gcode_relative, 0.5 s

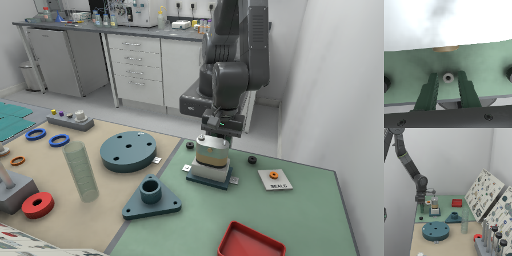R 423 112 870, 0 0 -100, 0 -100 0, 27. Base. Camera 940 200 1279, -80 -27 -54, -34 94 2

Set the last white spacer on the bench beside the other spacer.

G91 G1 X37.6 Y-14.7 Z89.8
